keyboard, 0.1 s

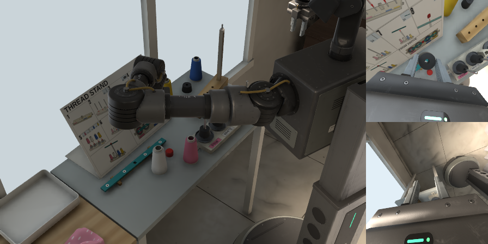R 489 1055 1722, 0 100 0, 65 0 -76, 38. L -107 1122 1298, -5 91 42, 99 0 10, 42. Camera 1309, 0 68 74, 100 0 0

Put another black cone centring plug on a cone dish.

L> d22 f1 w10 q1 x8
